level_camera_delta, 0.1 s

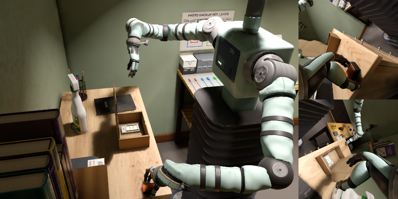R -83 522 1046, -33 94 -6, 25 3 -97, 58, tips 13 4 105, 18 74 106, 3 74 105. L 10 758 590, -34 94 -6, 17 0 -99, 58, tips 13 -4 105, 18 -75 105, 4 -75 105. Base. Camera 773, 1 54 84, 100 -1 0

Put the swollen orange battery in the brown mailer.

R500500500500500500501t500500500i500500500m500500500 L499503500500500500499t500500500i500500500
